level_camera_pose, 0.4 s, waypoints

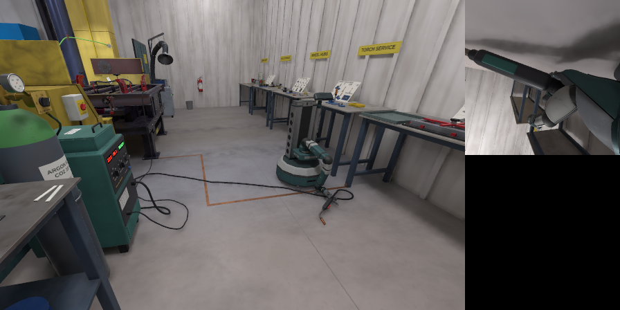R 1010 1190 1593, -1 -55 -84, 62 66 -44, 75, tips 15 13 124, 25 134 107, 4 71 127. Base. Camera 1296, 0 41 91, 100 0 0
R752798648499445416562566456075t500500500i500500500m500500500 B500500500

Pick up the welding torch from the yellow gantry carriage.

R740796641495443418549570448075i500502498m500499500
